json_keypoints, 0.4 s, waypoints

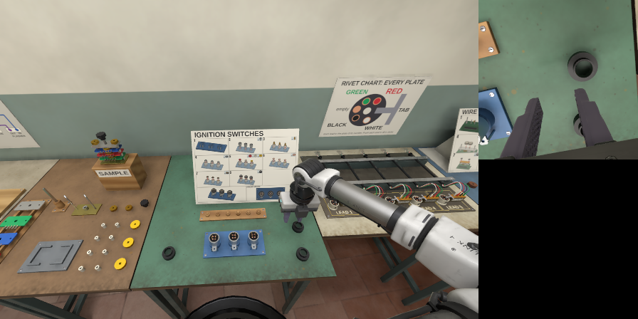R 612 -203 88, 2 0 -100, 0 -100 0, 36. Base. Camera 254 -4 680, 75 -4 -66, -5 -100 0
{"arm": {"points": [609.1, -203.4, 208.4, 611.8, -175.4, 88.4, 611.6, -231.0, 88.4]}, "base": [0.0, 0.0, 0.000]}

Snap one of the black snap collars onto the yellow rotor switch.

{"arm": {"points": [621.8, -240.4, 208.9, 622.1, -213.4, 88.8, 622.4, -268.9, 89.1]}, "base": [0.1, 0.0, 0.000]}
